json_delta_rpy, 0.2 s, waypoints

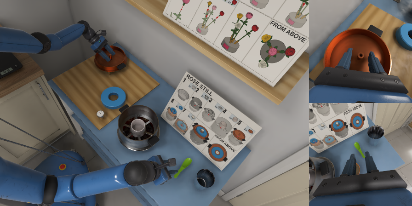R 612 -340 185, 69 1 -72, 1 -100 0, 30. L 616 455 72, 47 -53 -71, -74 -67 0, 50. Base. Camera 389 -522 1050, 28 47 -83, 90 -42 6

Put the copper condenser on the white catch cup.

{"right": {"position": {"x": -0.3, "y": 0.0, "z": 0.2}}, "left": {"position": {"x": 0.2, "y": 0.0, "z": -1.4}, "rotation": {"roll": 0.1, "pitch": 0.0, "yaw": 0.0}}, "base": {"forward": 0.0, "left": 0.1, "turn_left": 0.0}}
